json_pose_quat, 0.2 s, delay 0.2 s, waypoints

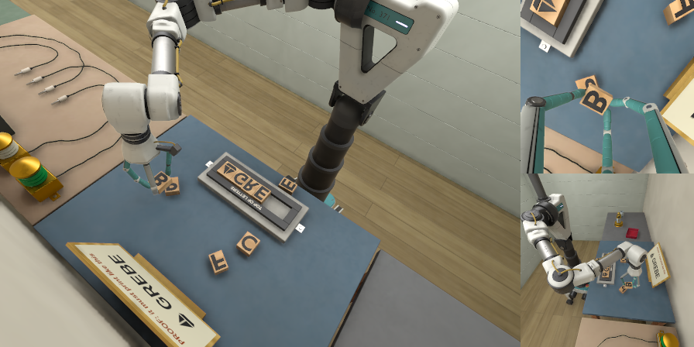R 603 -242 89, 2 0 -100, 99 16 2, 39, tips 0 -54 199, 10 6 200, -10 6 199. Base. Camera 760 206 779, -48 -32 -81, -68 73 11
{"arm": {"position": [0.603, -0.242, 0.089], "rotation": [0.008, 0.649, 0.761, 0.006], "gripper": 0.039, "thumb": [0.000, -0.054, 0.199], "index": [0.010, 0.006, 0.200], "middle": [-0.010, 0.006, 0.199]}, "base": [0.000, 0.000, 0.000]}

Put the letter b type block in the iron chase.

{"arm": {"position": [0.531, -0.154, 0.092], "rotation": [-0.003, 0.645, 0.764, 0.002], "gripper": 0.025, "thumb": [0.000, -0.044, 0.199], "index": [0.008, -0.001, 0.198], "middle": [-0.007, -0.001, 0.197]}}
